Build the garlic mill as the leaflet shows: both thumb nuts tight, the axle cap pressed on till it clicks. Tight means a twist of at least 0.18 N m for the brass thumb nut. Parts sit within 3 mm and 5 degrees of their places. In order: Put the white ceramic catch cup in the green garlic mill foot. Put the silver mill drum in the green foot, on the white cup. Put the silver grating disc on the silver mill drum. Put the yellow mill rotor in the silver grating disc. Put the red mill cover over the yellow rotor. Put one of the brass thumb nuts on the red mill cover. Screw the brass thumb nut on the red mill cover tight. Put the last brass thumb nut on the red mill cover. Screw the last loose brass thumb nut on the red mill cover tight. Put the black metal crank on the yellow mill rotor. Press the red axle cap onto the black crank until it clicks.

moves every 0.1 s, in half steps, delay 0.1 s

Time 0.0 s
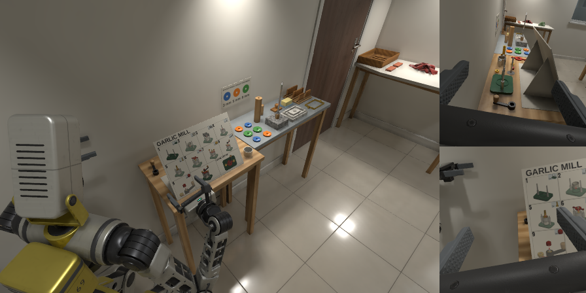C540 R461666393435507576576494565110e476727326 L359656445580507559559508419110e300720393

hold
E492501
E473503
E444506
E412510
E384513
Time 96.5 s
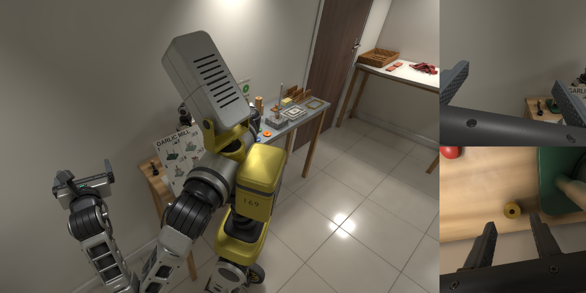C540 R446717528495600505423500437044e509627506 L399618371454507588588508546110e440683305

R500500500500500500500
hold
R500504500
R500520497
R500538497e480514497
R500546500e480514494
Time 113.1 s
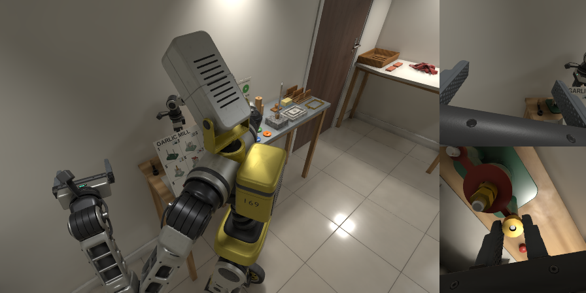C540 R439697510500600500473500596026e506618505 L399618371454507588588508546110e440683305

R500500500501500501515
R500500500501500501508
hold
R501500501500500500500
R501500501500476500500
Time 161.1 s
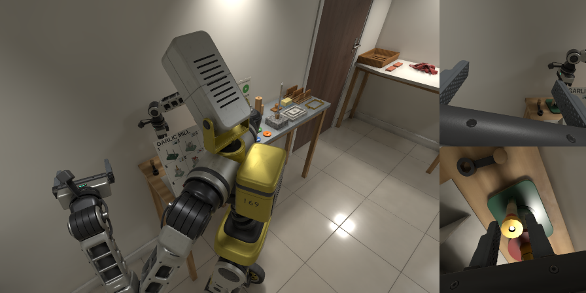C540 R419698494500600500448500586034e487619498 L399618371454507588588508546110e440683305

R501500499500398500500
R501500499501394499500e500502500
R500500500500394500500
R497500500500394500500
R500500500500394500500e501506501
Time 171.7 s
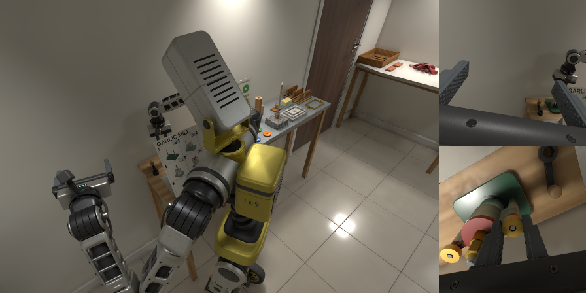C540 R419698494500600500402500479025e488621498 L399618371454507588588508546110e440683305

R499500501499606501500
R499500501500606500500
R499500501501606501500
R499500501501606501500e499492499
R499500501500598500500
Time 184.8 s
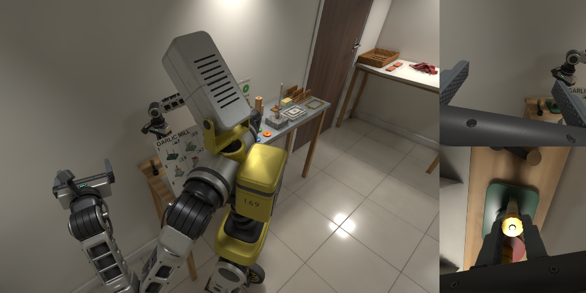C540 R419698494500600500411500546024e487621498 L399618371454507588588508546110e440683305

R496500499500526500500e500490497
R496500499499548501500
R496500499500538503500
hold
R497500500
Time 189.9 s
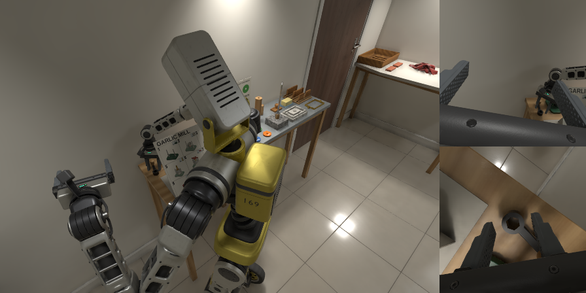C540 R408722469499598479400500507048e474638486 L399618371454507588588508546110e440683305

R500530500
R500518500
hold
R500500500
R500500500500500500460
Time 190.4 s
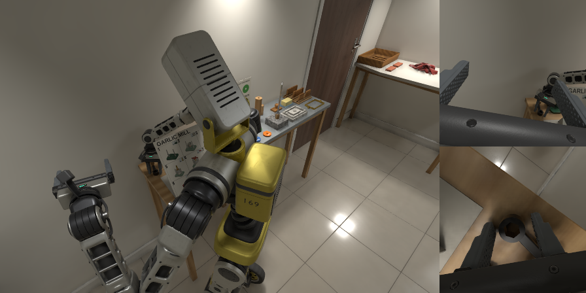C540 R408727469498598479400500507048e473641485 L399618371454507588588508546110e440683305

R500500500500500500460
R500500500500500500460
hold
R500498500
R500488500
R501478501
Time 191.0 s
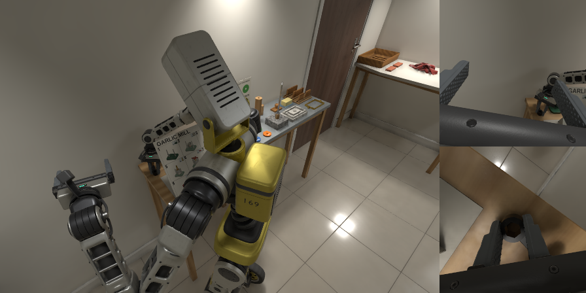C540 R408726469499598479400500507028e473641485 L399618371454507588588508546110e440683305

R500474500
R500476500
R500486500
hold
hold
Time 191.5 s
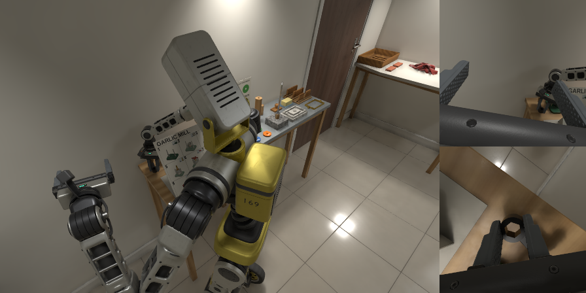C540 R408721469498598479400500507028e474638487 L399618371454507588588508546110e440683305

R501482504501502499500
R503462509503506500500e504468513
R507440516506508500500
R511424523504510499500
R516416531504512499500
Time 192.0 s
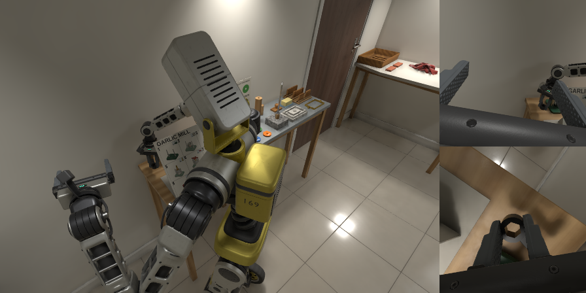C540 R409711472498598482401500512028e477629491 L399618371454507588588508546110e440683305

R519416537504512499500
R526418544501514499500
R533426552500514500500e543458528
R540438559497514500500
R544450563497514500500
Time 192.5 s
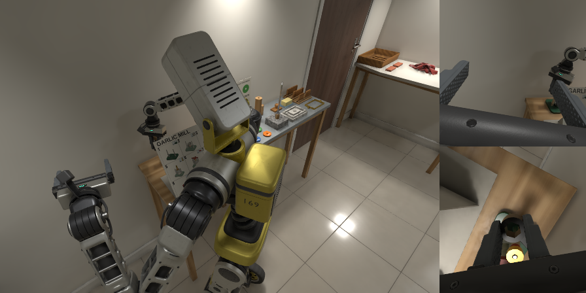C540 R415691483496599485403500523028e487620498 L399618371454507588589508546110e440683305

R548466565496514501500
R545482562496512501500
R537496550496510501500
R525502534497506500500
R514502517
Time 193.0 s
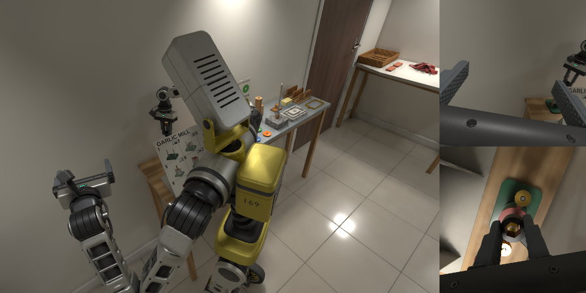C540 R427683500492598481407500536028e503618505 L399618371454507588588508546110e440683305

R504500504500502500500
hold
R500500500500500500500
hold
R500502500
R500510497510500502500
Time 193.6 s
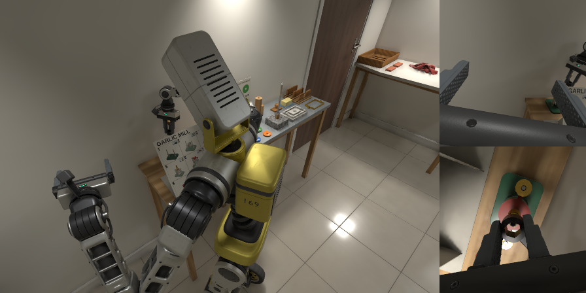C540 R428684501493598481407500536028e503618505 L399618371454507588588508546110e440683305

R501516496523500503500e506486500
R501516496524502505500
R500514497520502503500
R500514500
R500510500
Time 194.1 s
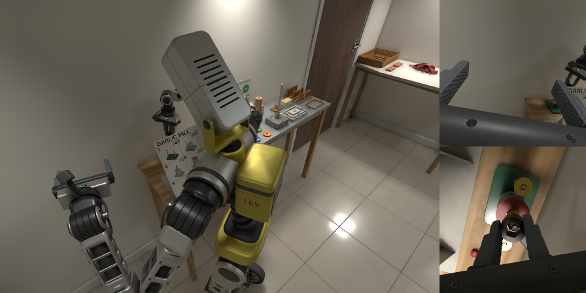C540 R429688500490599497407492536028e504616505 L399618371454507588588508546110e440683305

hold
R500500503
hold
R499502504
R499502504
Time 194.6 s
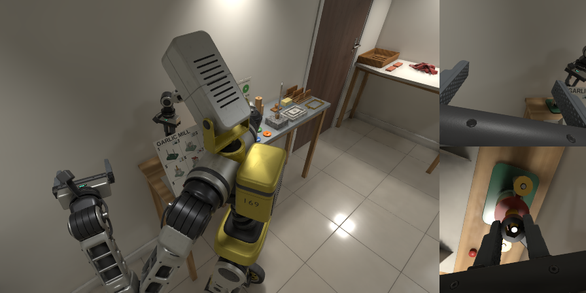C540 R429688501490599497407492536028e504617505 L399618371454507588588508546110e440683305

R500502506
hold
hold
R500502503494500500500
R500502503490500498500
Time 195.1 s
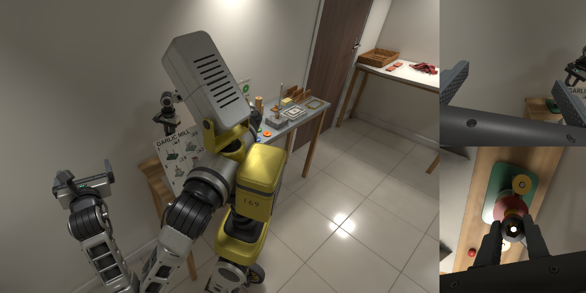C540 R429689501490599497407492536028e504617505 L399618371454507588588508546110e440683305

R500502503486500497500
R500502500484500498500
R500502497484500498500
R500502497487500498500
R500500497
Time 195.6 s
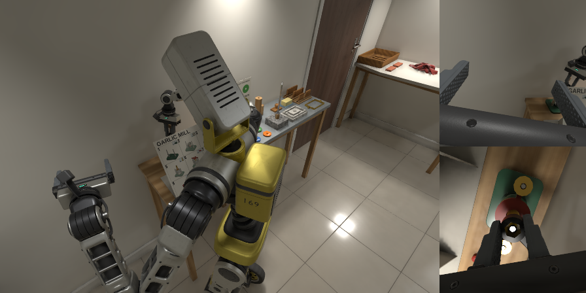C540 R429689501492598484407499537028e503619505 L399618371454507588588508546110e440683305

hold
hold
hold
R500510500499498499500
R500518500499496499500
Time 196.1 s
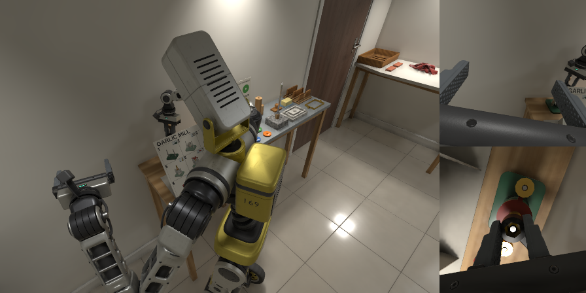C540 R429689501492598481407500537028e503620505 L399618371454507588588508546110e440683305

R499518499500496500500
R499514499
R500508500500498500500
hold
hold
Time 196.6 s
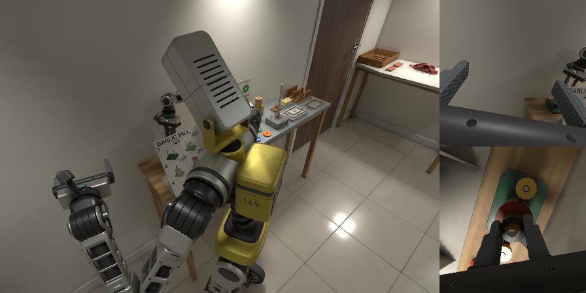C540 R429693501493598480406501534028e502622504 L399618371454507588588508546110e440683305

R500502500500500500515
R500502500500500500513
hold
hold
R500498500
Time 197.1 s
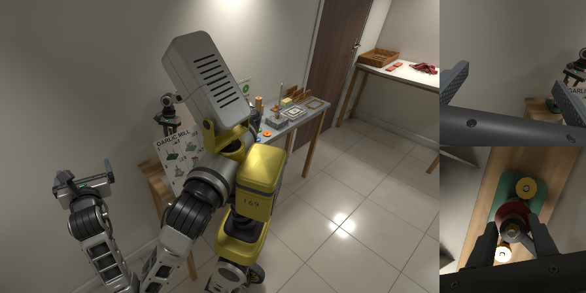C540 R429693501493598480406501534041e502622504 L399618371454507588588508546110e440683305

R500486500
R500474500
R500462500
R500456500
R500462500
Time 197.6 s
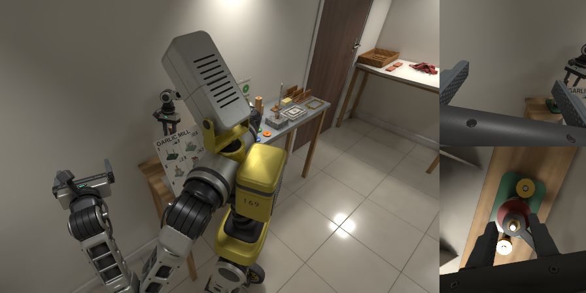C540 R429686501493598480406501534041e503619505 L399618371454507588588508546110e440683305

R500472500e501482499
R500486500
hold
hold
R518500507500496500500
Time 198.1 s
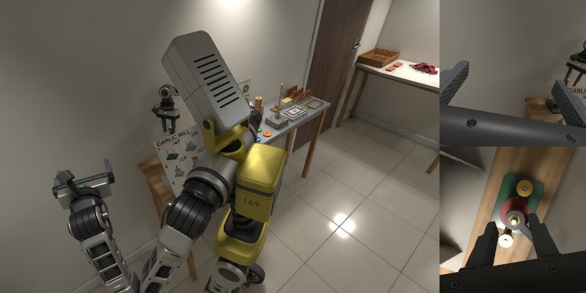C540 R429682501493598480406501534041e503617504 L399618371454507588588508546110e440683305

R539498515499490501500
R563504525497484503500
R579512533496480501504
R586526534494478500500
R586536534494478500497
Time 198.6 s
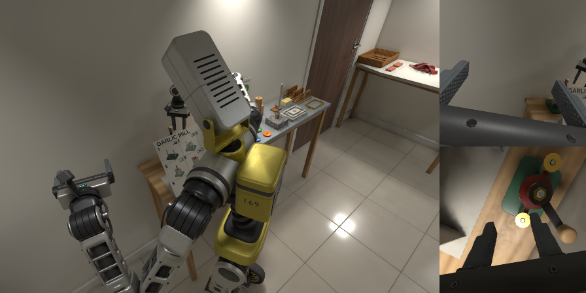C540 R444684507495597477402500522045e515619507 L399618371454507588589508546110e440683305

R584548533494478500500
R577558531496476501500
R569570528497476500500
R562578524496476499500
R549582519496478499500
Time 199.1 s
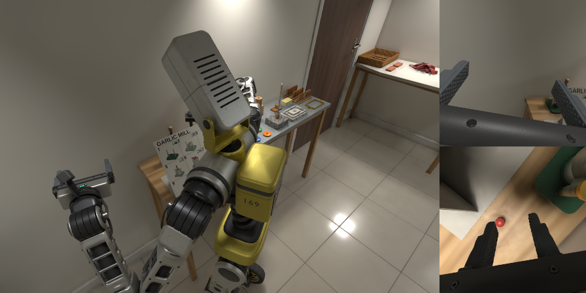C540 R466702516501596472400500497042e530626508 L399618371454507588588508546110e440683305

R536578515496480499500e489514500
R522564509497484500500e482510501
R513544504499490501500
R506522503500494500500
hold
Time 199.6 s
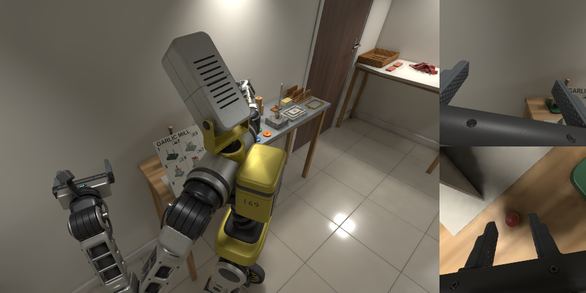C540 R472717518505595469401500484042e527629508 L399618371454507588588508546110e440683305

R500500500
hold
R500502500
R501520499
R504538499
R504544499
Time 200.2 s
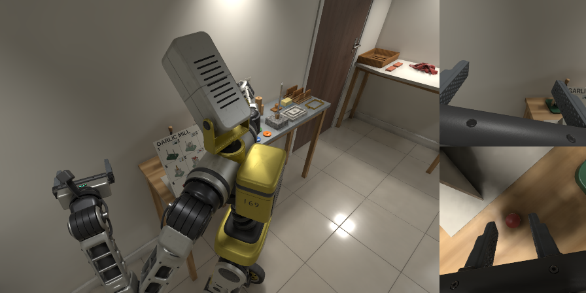C540 R473721518505595470401500484042e525630508 L399618371454507588588508546110e440683305

R500540500
R500524500
R500508500
hold
R500500500500502500460
R500500500500502500460
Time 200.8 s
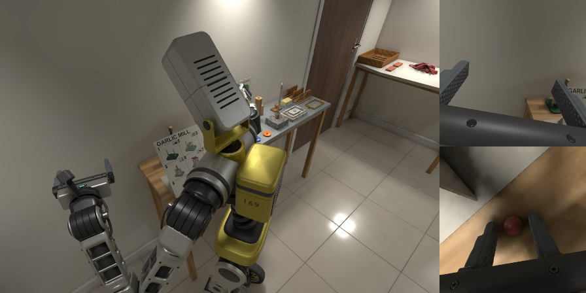C540 R473727518505595470401500484042e523633508 L399618371454507588588508546110e440683305

R500500500500500500460
R500500500500500500490
R500498500500500500490
R500488500500500500490
R500478500
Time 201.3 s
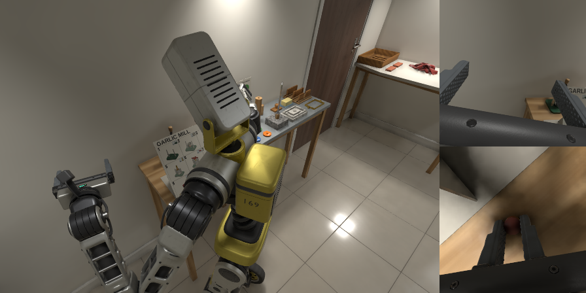C540 R473726518505595470401500485021e524632508 L399618371454507588588508546110e440683305

R500476500
R500478500
R500486500
hold
hold
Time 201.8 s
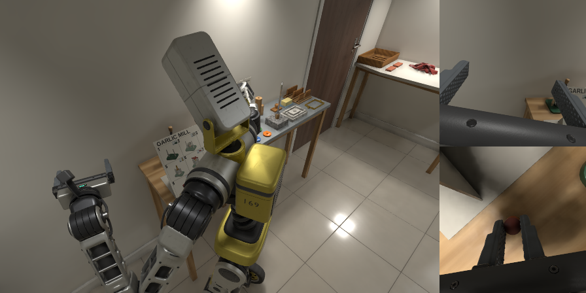C540 R473721518505595470401500485021e526631508 L399618371454507588588508546110e440683305

hold
R493478498500510500500
R486456494500520500500
R478438491500530500500
R471430490500536500500
R462428487500538500500e513478502
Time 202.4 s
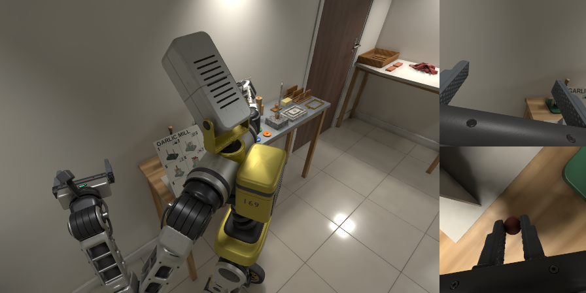C540 R469711517499595469400500503021e531627508 L399618371454507588588508546110e440683305

R456430484497538500500e503480500
R451436481497538500500e494484500
R447440479500536500500e489484500
R441444479500536500500
R437450478500538500500
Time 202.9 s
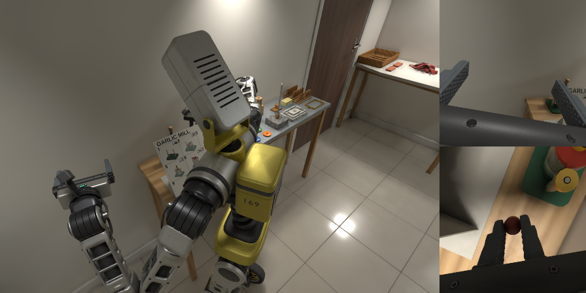C540 R458694512490595471406500534021e530623508 L399618371454507588588508546110e440683305

R431458475500538500500
R430464473500538500500
R427474473500538500500
R426484472500536503500
R437496478500532503500
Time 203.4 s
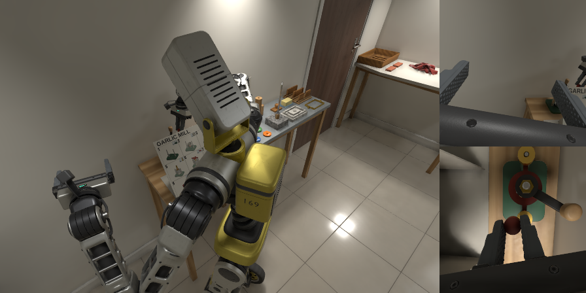C540 R437683505480595477426501568021e517619507 L399618371454507588588508546110e440683305

R454506484500524500500
R475506491500512500500
R492502497500504500500
hold
hold
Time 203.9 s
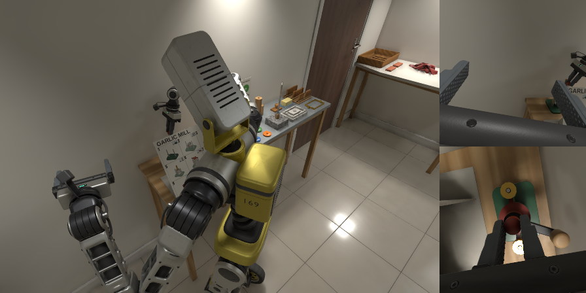C540 R428683502476595480437500578021e512619507 L399618371454507588588508546110e440683305

R503508500506500497500
R504516501509500495500
R503518500
R501518501501500499500
R501512501e496494499
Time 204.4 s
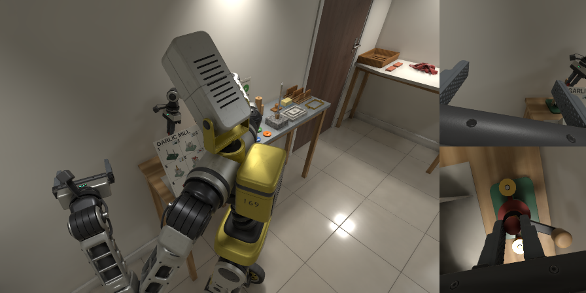C540 R429686502478596484437499578021e511619507 L399618371454507588588508546110e440683305

R500504500e496492499
Re500498500
hold
hold
R500502500497500503500
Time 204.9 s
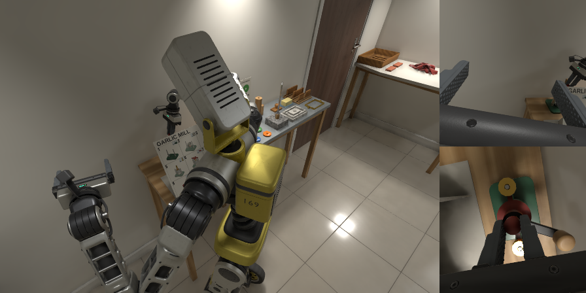C540 R429687502478596484437499578021e511618506 L399618371454507588588508546110e440683305

R500506500493500504500
R501512501
R501518501499500501500
hold
hold
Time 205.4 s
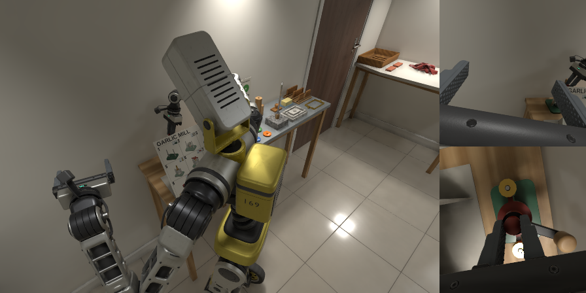C540 R429688502475595481437500578021e512619507 L399618371454507588588508546110e440683305

R501510501
R501504501
R501496501
R501490501
R500488500
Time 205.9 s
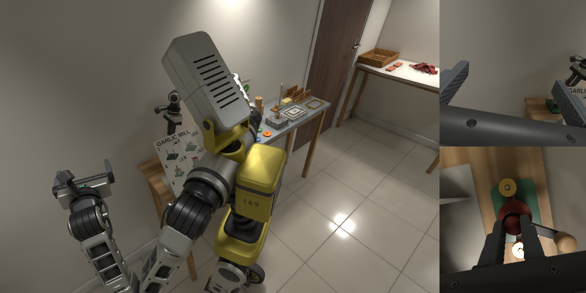C540 R429687502476595481437500578021e512619507 L399618371454507588588508546110e440683305

hold
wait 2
R500502500
R499504499
R499506499
R500508500
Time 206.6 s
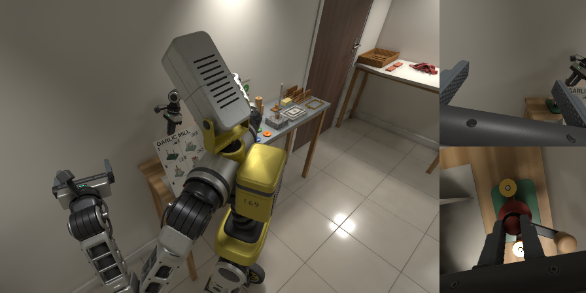C540 R429687501476595481437500578021e512619507 L399618371454507588588508546110e440683305

hold
hold
hold
R500502500500500500514
hold
hold
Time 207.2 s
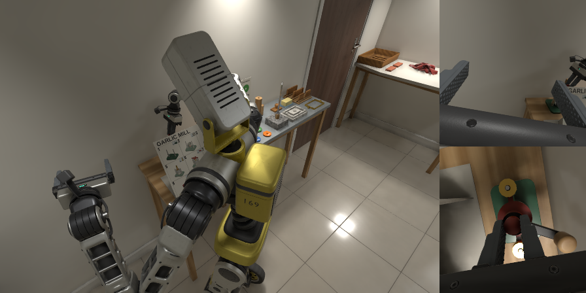C540 R429688501476595481437500578035e512620507 L399618371454507588588508546110e440683305

hold
R500492500
R500478500
R500470500
R500470500
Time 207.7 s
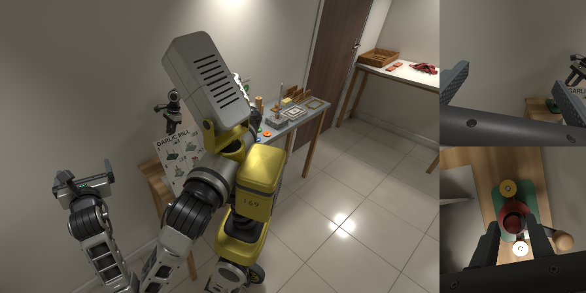C540 R429685502476595481437500578035e512619507 L399618371454507588588508546110e440683305

R500478500
R500490500
R500498500
hold
hold
R501482499500500500511
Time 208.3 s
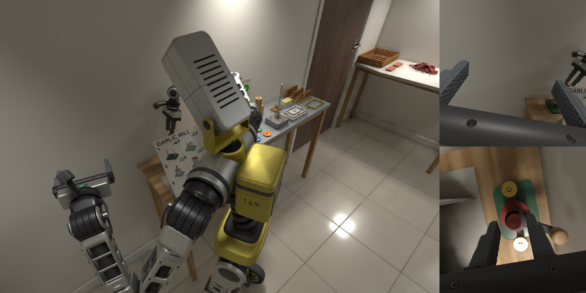C540 R429681502476595481437500578035e513618507 L399618371454507588588508546110e440683305

R504460499500500500534
R510438496
R514422492500500500511e516472499
R520412489
R527412488
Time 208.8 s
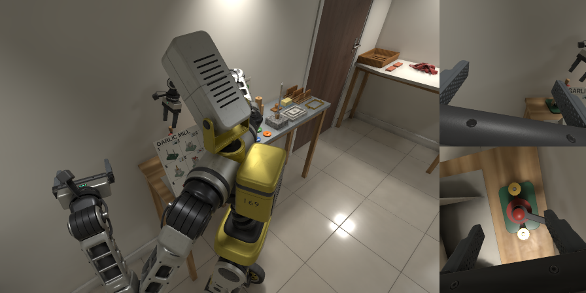C540 R432664500476595481437499578080e517612507 L399618371454507588588508546110e440682305

R536420485
R541432482
R540458481
R533482485
R519496490
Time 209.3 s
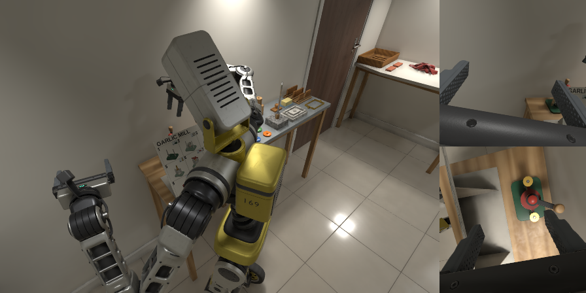C540 R442649496476595481437499578080e526611507 L399618371454507588588508546110e440683305

R506500497
hold
hold
hold
hold
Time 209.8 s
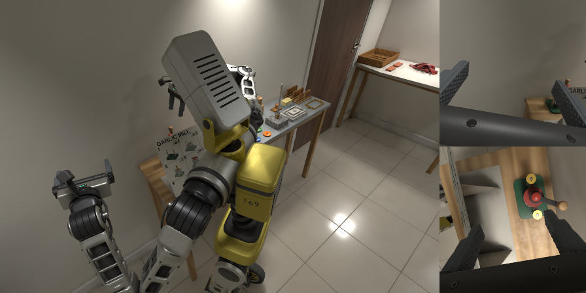C540 R443649495476595481437500578080e527611507 L399618371454507588588508546110e440683305

hold
hold
hold
hold
hold
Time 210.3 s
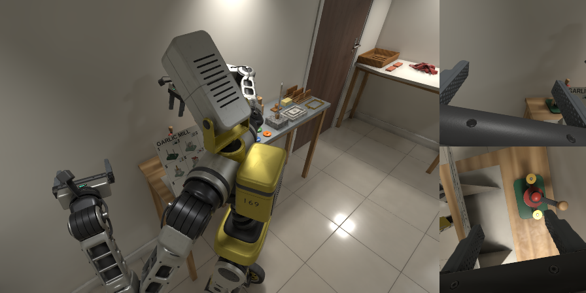C540 R443649495476595481437500578080e527611507 L399618371454507588588508546110e440683305

done
